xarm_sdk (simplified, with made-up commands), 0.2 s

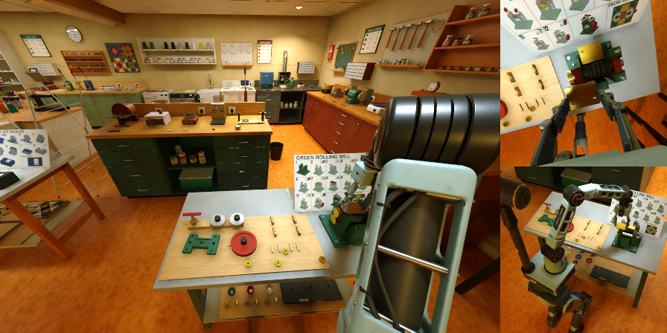R 501 -218 210, 0 1 -100, 13 -99 -1, 67. Base. Camera 9 143 678, 84 8 -54, 9 -100 0
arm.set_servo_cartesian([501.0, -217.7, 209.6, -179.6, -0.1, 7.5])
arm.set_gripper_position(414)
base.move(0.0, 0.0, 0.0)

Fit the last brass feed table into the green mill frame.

arm.set_servo_cartesian([496.6, -258.2, 203.6, -180.1, -0.1, 8.5])
arm.set_gripper_position(360)
base.move(-0.2, 0.0, 0.0)
